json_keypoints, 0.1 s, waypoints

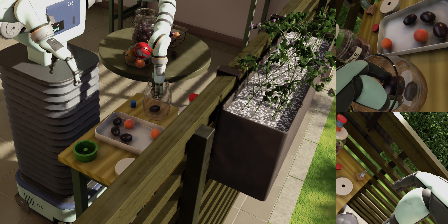R 431 -360 381, 0 0 -100, 100 0 0, 81, tips 13 -10 103, 18 89 104, 3 90 105. L 470 108 118, -26 24 -94, -68 64 35, 28, tips 12 -33 104, 18 -72 107, 4 -75 106. Base. Camera 1127 -1040 939, -37 73 -58, 86 50 8
{"right": {"points": [431.1, -360.0, 501.1, 381.2, -359.7, 380.9, 481.8, -359.7, 381.2], "thumb": [12.6, -10.3, 103.3], "index": [17.8, 89.0, 104.3], "middle": [3.4, 89.6, 105.3]}, "left": {"points": [501.5, 79.7, 230.0, 453.7, 123.4, 126.2, 486.5, 92.8, 109.3], "thumb": [11.6, -32.9, 103.8], "index": [17.6, -72.1, 107.4], "middle": [4.4, -74.7, 106.0]}, "base": [0.0, 0.0, 0.000]}

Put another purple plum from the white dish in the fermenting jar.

{"right": {"points": [430.7, -359.4, 501.3, 380.3, -359.3, 381.4, 480.9, -359.3, 381.3]}, "left": {"points": [497.7, 81.3, 217.5, 458.0, 118.9, 109.4, 480.6, 97.8, 98.8], "thumb": [15.0, -37.0, 102.8], "index": [17.4, -69.7, 107.6], "middle": [4.6, -71.3, 105.7]}, "base": [0.1, 0.1, 0.000]}
